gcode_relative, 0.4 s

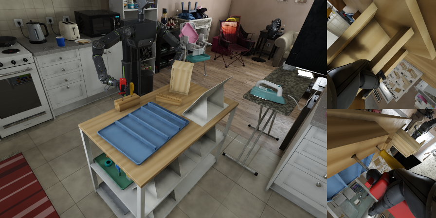R 537 -569 968, 96 -25 -8, 24 96 -14, 29, tips 11 0 106, 23 46 100, 4 38 100, -12 39 99, -25 49 90. L 622 74 934, 94 34 -1, -34 93 12, 0, tips 17 -64 75, 20 -49 101, 5 -30 73, -9 -21 61, -24 -89 85. Base. Camera 1511 -1261 1646, -54 62 -57, 72 69 7

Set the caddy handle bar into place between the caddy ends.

T1 G91 G1 X-0.4 Y-0.6 Z-10.8 A0.0 B0.2 C0.0 S14.1
